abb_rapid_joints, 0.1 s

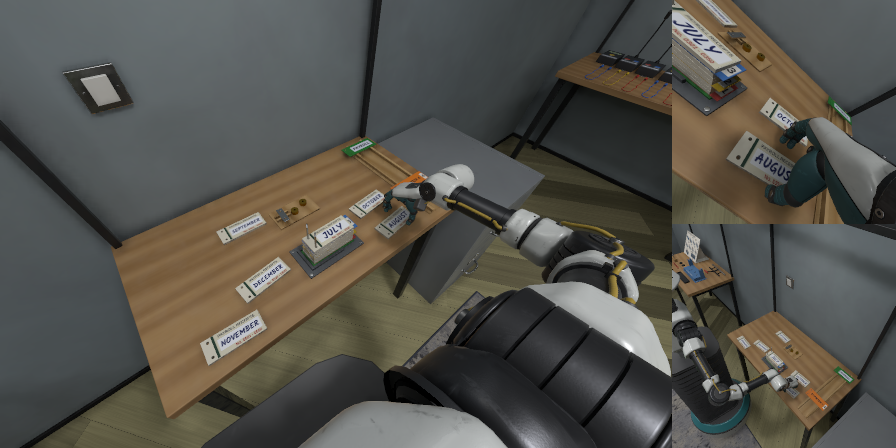R joints -10 65 91 73 -42 -13, 424 -523 42, 1 0 -100, 98 17 1, 64, tips 15 7 124, 24 86 125, 7 86 125, -10 41 66, -21 39 60. Torso joints 360. Base. Head -34 49. Camera 79 -33 661, 52 -38 -77, -56 -83 3
MoveAbsJ [-9.9,65.4,91.5,73.3,-41.8,-12.8], vmax, fine, tool0;
g_MoveTo 64.3;
Set_thumb [15.1,6.9,124.3];
Set_index [23.9,86.5,125.3];
Set_middle [6.6,85.9,124.8];
Set_ring [-9.8,40.6,66.1];
Set_little [-21.4,39.3,59.8];
Set_torso [360.0];
Set_base [0.0,0.0,0.0];
Set_head [-34.3,48.6];

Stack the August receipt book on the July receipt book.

MoveAbsJ [-8.8,63.9,90.7,72.4,-42.7,-13.6], vmax, fine, tool0;
g_MoveTo 64.4;
Set_thumb [15.2,6.5,124.3];
Set_index [23.9,86.6,125.3];
Set_middle [6.6,86.0,124.9];
Set_little [-21.2,39.3,59.9];
Set_head [-34.2,48.6];
